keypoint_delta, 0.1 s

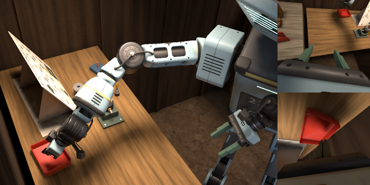R -295 1005 746, -55 82 16, -28 0 -96, 2. L 297 852 678, -70 70 -12, -16 1 99, 68. Base. Camera 1078, 3 68 73, 100 -4 0

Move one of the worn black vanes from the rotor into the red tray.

R500504501499499496502499504 L500500500 B500500500
